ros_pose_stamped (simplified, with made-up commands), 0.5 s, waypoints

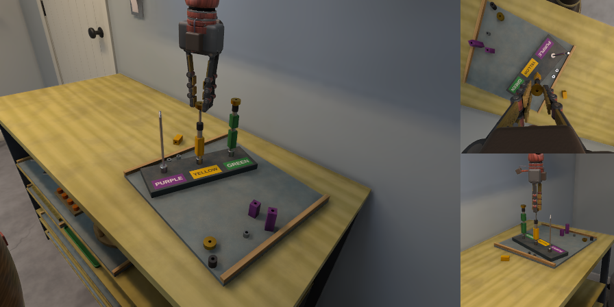R 641 -162 225, 0 -1 -100, -19 98 0, 26. Base. Camera 107 -547 496, 74 40 -54, 51 -85 8
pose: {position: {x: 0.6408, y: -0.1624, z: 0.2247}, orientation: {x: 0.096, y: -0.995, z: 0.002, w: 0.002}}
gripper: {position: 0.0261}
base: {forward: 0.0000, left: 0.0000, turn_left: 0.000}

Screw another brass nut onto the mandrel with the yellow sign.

pose: {position: {x: 0.6411, y: -0.1627, z: 0.2240}, orientation: {x: 0.217, y: -0.976, z: 0.001, w: 0.003}}
gripper: {position: 0.0411}
base: {forward: 0.0001, left: 0.0000, turn_left: 0.000}
